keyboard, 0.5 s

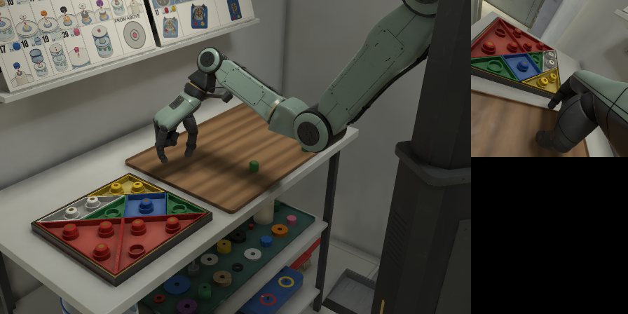R -153 648 1199, -1 100 0, -87 -1 -49, 31, tips 19 22 148, 20 91 150, 8 52 90, -13 48 80. Base. Camera 718, 0 48 88, 100 -1 0

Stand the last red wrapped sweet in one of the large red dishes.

> d117 w80 e8 x1
